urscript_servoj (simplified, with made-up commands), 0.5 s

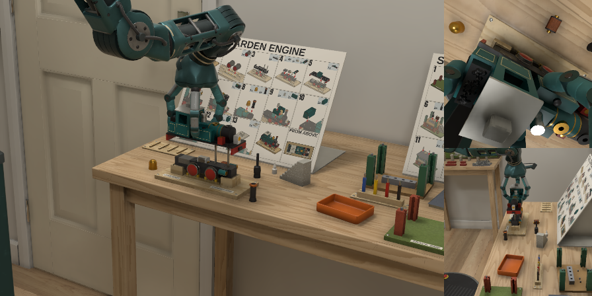R joints 2 25 69 40 -102 82, 506 55 931, 0 0 -100, 20 -98 0, 78, tips 0 -66 152, 34 19 152, -32 18 152. Torso joints 837. Base. Camera -600 -1058 1433, 69 64 -33, 69 -73 2
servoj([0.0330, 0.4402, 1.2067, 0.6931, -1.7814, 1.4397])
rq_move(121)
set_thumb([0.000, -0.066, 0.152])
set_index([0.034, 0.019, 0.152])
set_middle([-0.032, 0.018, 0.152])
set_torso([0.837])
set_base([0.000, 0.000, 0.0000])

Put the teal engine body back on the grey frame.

servoj([0.0326, 0.4399, 1.1928, 0.6907, -1.7692, 1.4322])
rq_move(147)
set_thumb([0.001, -0.052, 0.152])
set_index([0.003, 0.014, 0.141])
set_middle([-0.001, 0.011, 0.140])
